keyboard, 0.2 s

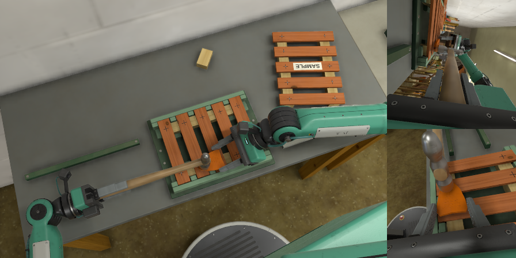R 77 996 277, -72 65 -23, -31 -1 95, 55. L -178 949 185, 94 -1 33, -1 -100 0, 32. Base. Camera 1060, 0 94 34, 100 0 0

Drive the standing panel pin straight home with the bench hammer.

R> a1 x10 L> d18 r94 w7 i5 l15 x32
